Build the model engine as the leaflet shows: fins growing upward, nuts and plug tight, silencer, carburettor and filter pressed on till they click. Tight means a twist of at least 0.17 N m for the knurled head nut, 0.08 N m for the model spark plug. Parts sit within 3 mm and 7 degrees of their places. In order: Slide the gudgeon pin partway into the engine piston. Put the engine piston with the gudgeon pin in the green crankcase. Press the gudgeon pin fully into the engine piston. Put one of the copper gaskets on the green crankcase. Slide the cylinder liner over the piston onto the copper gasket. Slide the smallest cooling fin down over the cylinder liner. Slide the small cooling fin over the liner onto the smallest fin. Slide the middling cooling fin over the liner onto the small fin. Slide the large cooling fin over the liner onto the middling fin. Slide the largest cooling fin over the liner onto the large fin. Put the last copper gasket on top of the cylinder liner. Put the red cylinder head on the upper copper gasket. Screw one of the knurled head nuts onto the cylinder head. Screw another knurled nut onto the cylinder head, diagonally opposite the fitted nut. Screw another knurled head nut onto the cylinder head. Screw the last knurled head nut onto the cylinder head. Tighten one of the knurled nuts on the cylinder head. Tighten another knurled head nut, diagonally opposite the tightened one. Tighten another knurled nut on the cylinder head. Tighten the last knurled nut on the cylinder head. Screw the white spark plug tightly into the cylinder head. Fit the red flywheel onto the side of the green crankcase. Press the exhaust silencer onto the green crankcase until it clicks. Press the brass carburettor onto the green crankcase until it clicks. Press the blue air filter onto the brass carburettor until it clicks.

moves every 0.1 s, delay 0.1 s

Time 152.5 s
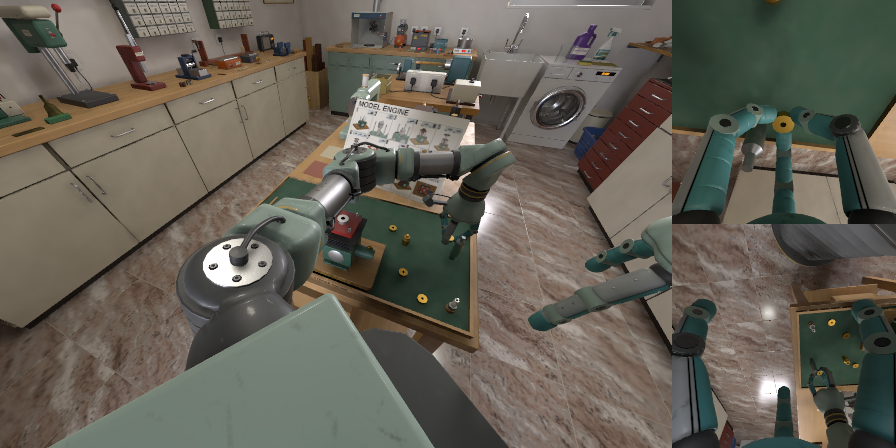C545 R574561273500600500448500586142t500418647i571541647m429541647e608518214 L577614355501600500469500595019t500516646i515492646m484491647e507564360 E559545

L466462497500479500500
L456469496500472501500
L446473496500466501500
L440474495499462501500t500491496i488505495m513508494
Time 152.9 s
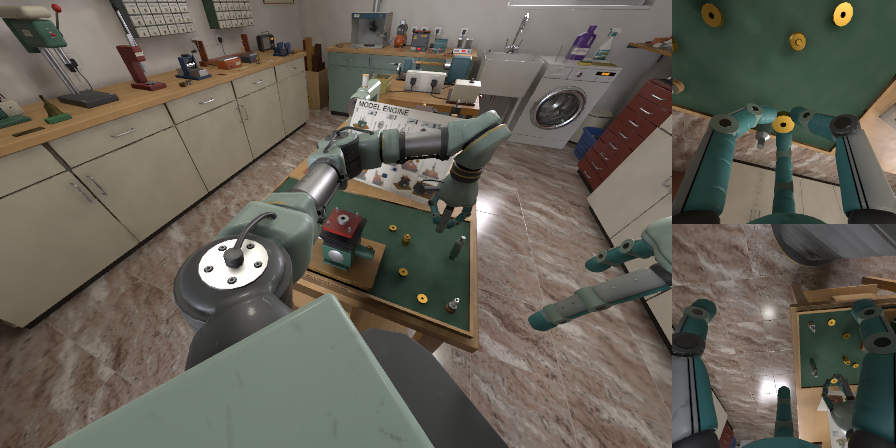C545 R575561273500600500448500586142t500418647i571541647m429541647e608518215 L567604355501600500447500585019t500516646i515492646m484491647e500560363 E559545

L436474495499460500500t500489495i486506494m514509493e448490510
L435474494499459500500i486506493m515509492e443487508
L435473494499459501500e444484505
L435473494499459501500e445489501
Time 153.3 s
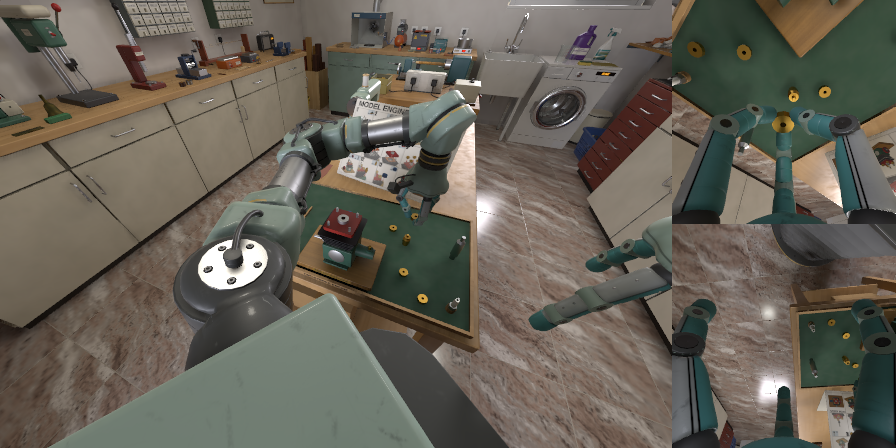C545 R575560273500600500448500585142t500418647i571541647m429541647e609518214 L546595353501600500415501553018t500516646i515491646m484491647e482557367 E559545

L436473495499460501500
L438475495499461501500
L443481495499464501500
L450488495500468501500
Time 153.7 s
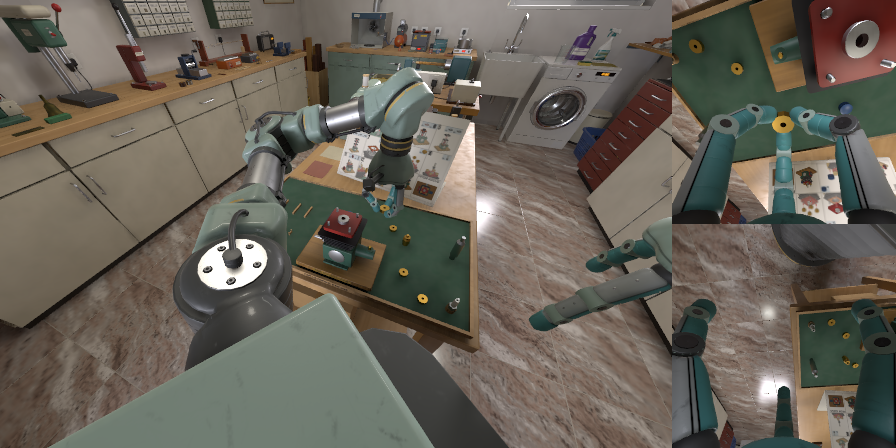C545 R575561273500600500448500586142t500418647i571541647m429541647e609519214 L525587352501600500400501509018t500516646i515491646m484491647e463554367 E559545

L461496496500475501500
L470502496500481501500t500491496i488505494m513508493
L482503497500489500500t500493497i490504496m511507495
L491501498500495500500
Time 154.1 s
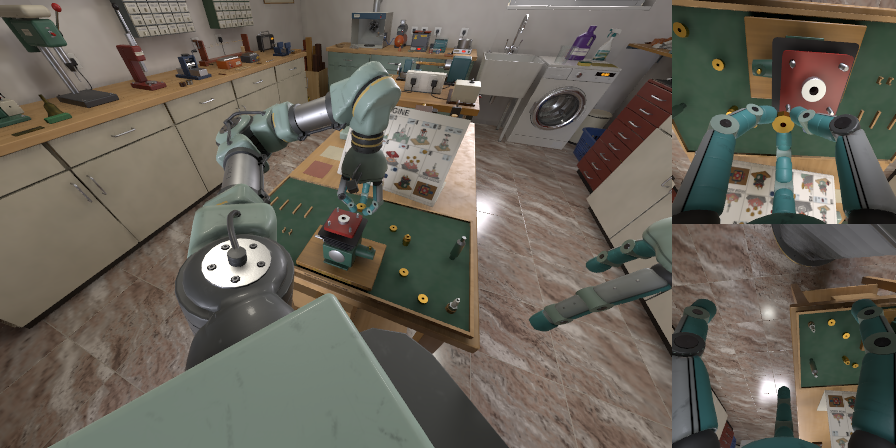C545 R575561273500600500448500586142t500418647i571541647m429541647e609519214 L512586351500600500402500480018t500516646i515491646m484491647e449553364 E559545

hold
hold
hold
L501501499
L501504499
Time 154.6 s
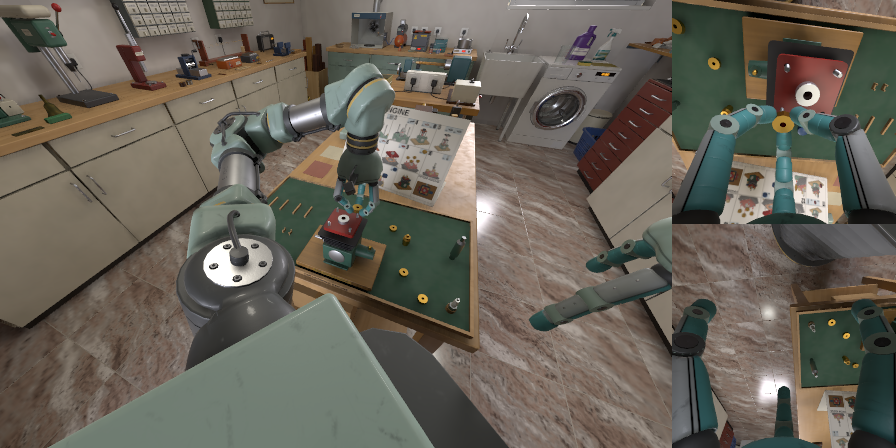C545 R575561273500600500448500586142t500418647i571541647m429541647e609519214 L511587351500600500403500478019t500516646i515491647m484491647e446553363 E559545

L501506499
L501506499
L500506499
L500505499
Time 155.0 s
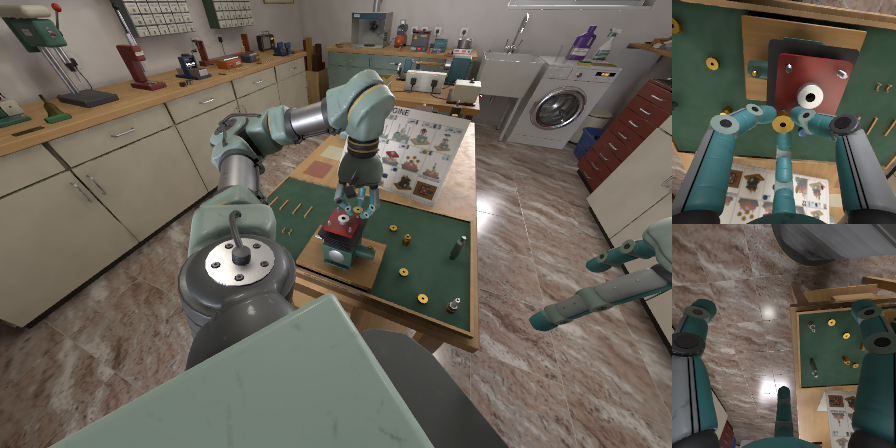C545 R575561273500600500448500586142t500418647i571541647m429541647e609519214 L511589351500600500403500478019t500516646i515491647m484491647e446553363 E559545

hold
L500501498
Lt500492496i488505494m512507494
Li489504495m511506495
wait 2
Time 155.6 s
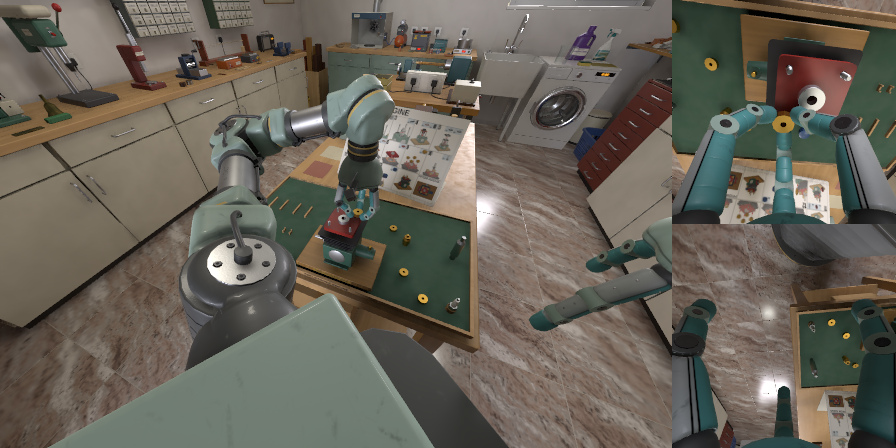C545 R575561273500600500448500586142t500418647i571541647m429541647e609519214 L511590351500600500403500478019t500516646i515491647m484491647e446554363 E559545

L500499499500522500500t500491496i488505494m513507493
L500499499500544500500t500490496i487506494m514508493
L500499499500562500500t500489495i486507493m516508492
L500499499501568500500
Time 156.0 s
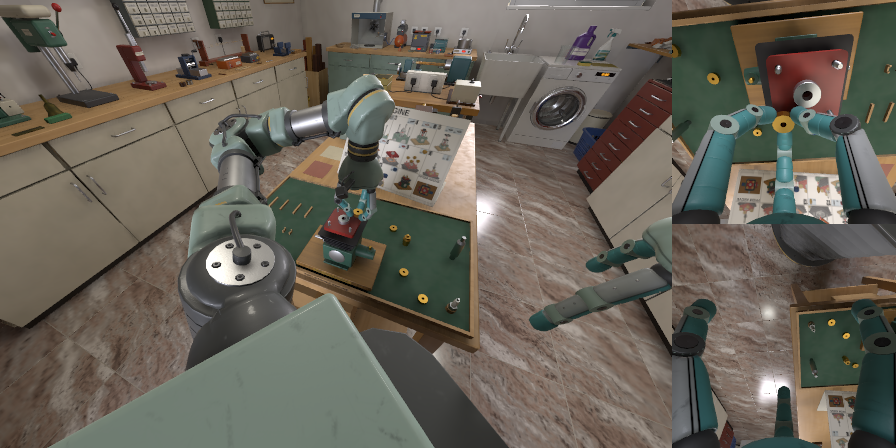C545 R575561273500600500448500586142t500418647i571541647m429541647e609519214 L511590351500600500401500516018t500516646i514490646m483492647e446553363 E559545

L500499499501569500500i488508493
L500499499501569500500
L500499499500569500500
L500499499500569500500
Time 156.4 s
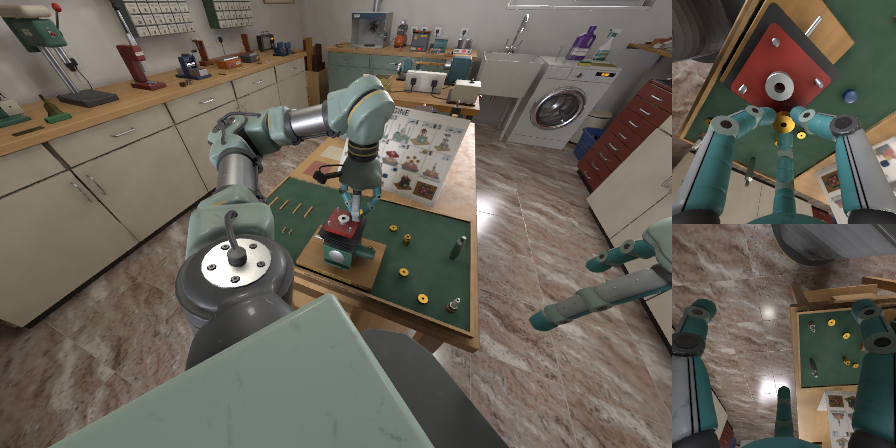C545 R575561273500600500448500586142t500418647i571541647m429541647e609519214 L511590352500600500434500575018t500516647i514490646m484492647e445552363 E559545

L501499499500569500500i489509493m517506492
L501499498500569500500
L501499498500569500500
L500499498500570500500
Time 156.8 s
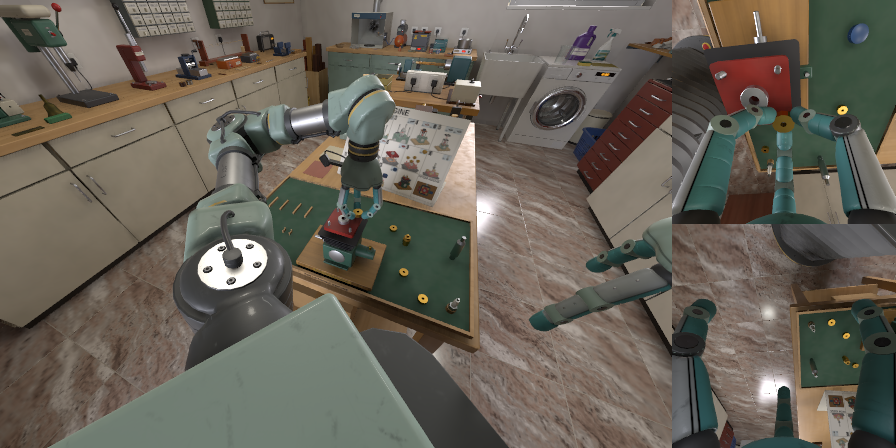C545 R575561273500600500448500586142t500418647i571541647m429541647e609519214 L511590352500600500508500600018t500516647i515491646m485492647e445552363 E559545

L500499498501569500500
L500499498501569499500
L500499498500569499500
L499499498500569500500
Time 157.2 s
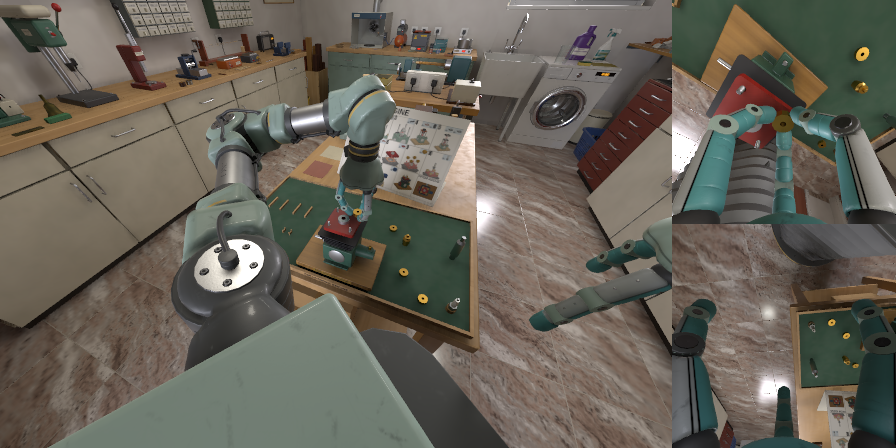C545 R575561273500600500448500586142t500418647i571541647m429541647e609519214 L512591352500600500583500556018t500516646i515491646m485491647e445551363 E559545

L499499498500569500500t499489495i487510493m515506492
L500499498501569500500
L499499498500569500500
L499499498501570500500
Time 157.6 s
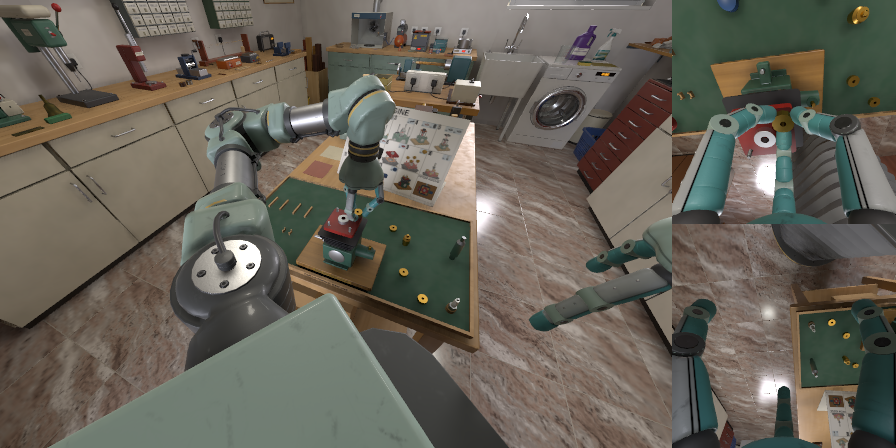C545 R575561273500600500448500586142t500418647i571541647m429541647e609519214 L511591351500600500598500479018t500516646i516491646m485491646e445550363 E559545

L499499498500570500500
L499499498500569500500
L499499498500569500500
L499499498500569500500
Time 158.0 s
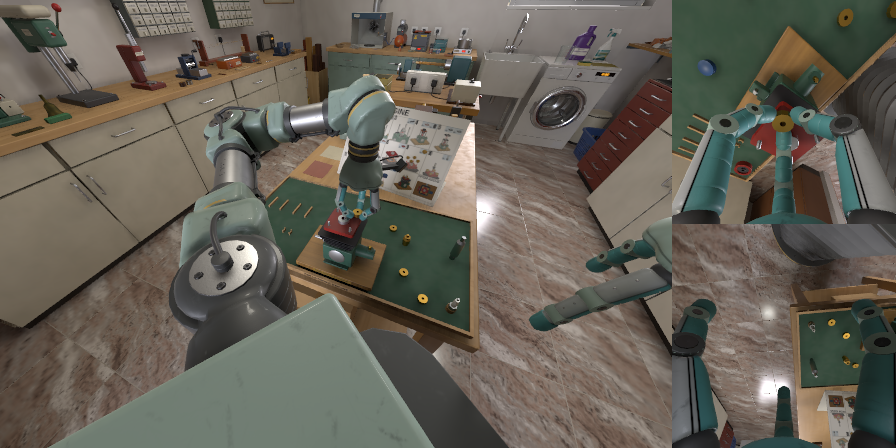C545 R575561273500600500448500586142t500418647i571541647m429541647e609519214 L511591351500600500553500415018t500516646i516491646m485491646e445549363 E559545

L499499498500569500500
L499499499500569500500
L499499499500569500500
L500499499500566500500t500492497i490507495m511505495
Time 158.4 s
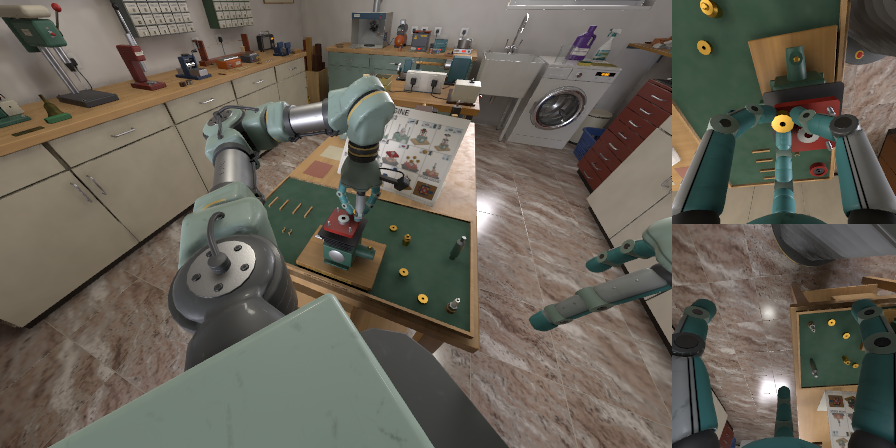C545 R575561273500600500448500586142t500418647i571541647m429541647e609519214 L511591351500600500486500401018t500516646i516491647m485491646e444549363 E559545

L500499498500547500500t500497499i496502499m504502499
L500499498500526500500t500501500i501500500m499500500
Lt500502500i502499500m499499500
Lt500503499i503499499m498498499
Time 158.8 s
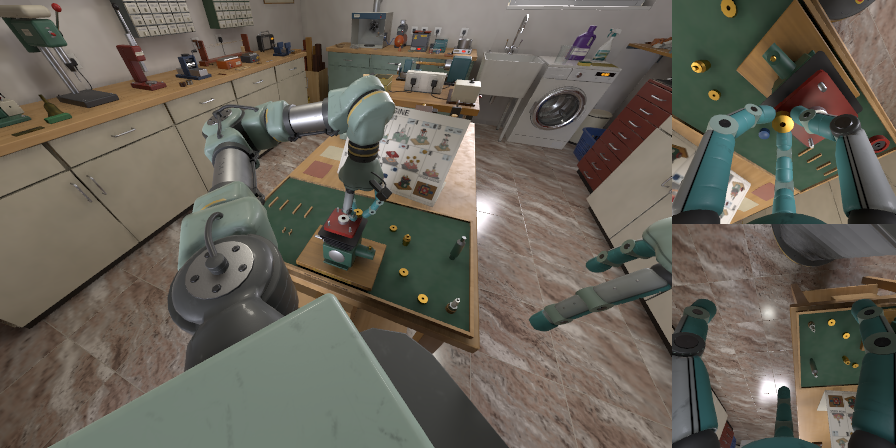C545 R575561273500600500448500586142t500418647i571541647m429541647e609519214 L511591351500600500439500420021t500517647i516490647m483491647e444549363 E559545

Lt500504500i504499500
Lt500503500i502499500m498498500
Lt500502500m499499500
hold
L499495499t500501500e500496499
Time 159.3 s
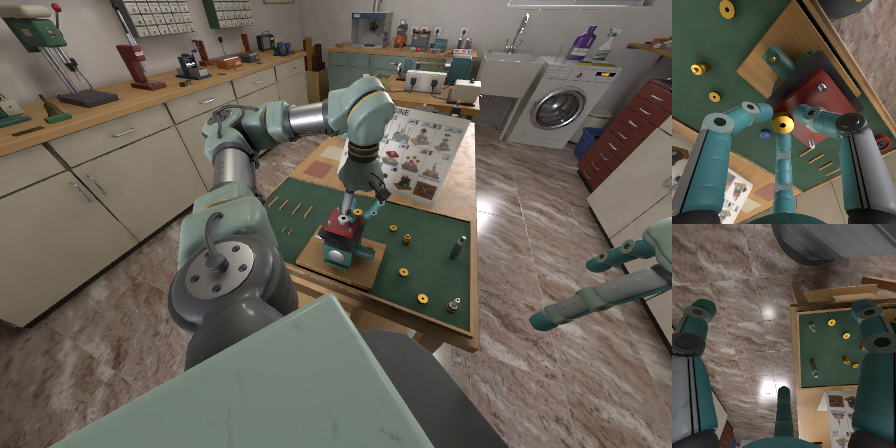C545 R575561273500600500448500586142t500418647i571541647m429541647e609519214 L511591351500600500439500421027t500521646i519489647m481489646e444549363 E559545

L499492499500496500500
L500492499500477500500
L500495498500455500500
L501497499500438500500
